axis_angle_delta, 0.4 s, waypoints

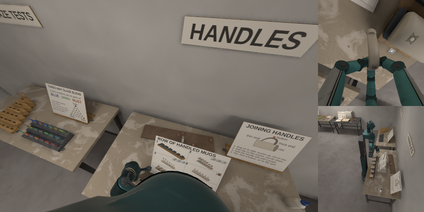R 198 222 126, 7 18 -98, -100 3 -7, 8, tips 0 -12 151, 10 6 152, -11 7 152. Base. Head 18 48. Camera 105 24 893, 64 21 -74, 31 -95 0

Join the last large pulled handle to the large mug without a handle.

position: -4.9 -3.2 1.2; rotation: -0.23 0.04 0.97 26.7; gripper: 0.0; thumb: -0.1 0.7 -0.4; index: -1.1 -0.1 -0.5; middle: 1.5 -1.1 -1.0
base: 0.0 0.0 0.0
